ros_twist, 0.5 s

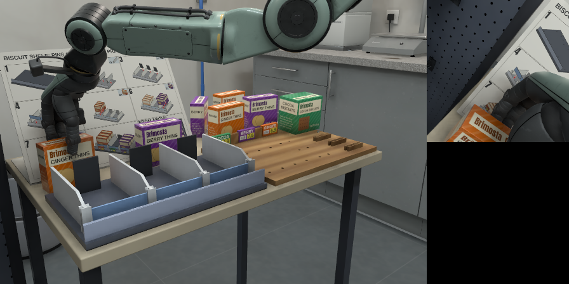R 447 646 892, 0 0 -100, 89 45 0, 36, tips 19 28 148, 31 83 150, 8 84 150, -14 48 79. Base. Camera -405 565 1151, 92 -25 -31, -27 -96 -1

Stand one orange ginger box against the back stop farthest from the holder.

twist: {linear: {x: -0.009, y: -0.004, z: 0.090}, angular: {x: 0.00, y: 0.00, z: -0.02}}
gripper: {position: 0.019}
thumb: {thumb_x: 0.000, thumb_y: 0.008, thumb_z: -0.001}
index: {index_x: 0.000, index_y: -0.004, index_z: 0.000}
middle: {middle_x: -0.001, middle_y: -0.003, middle_z: 0.000}
ring: {ring_x: 0.000, ring_y: 0.000, ring_z: -0.007}
cmd_vel: {linear: {x: 0.000, y: 0.000}, angular: {z: 0.000}}
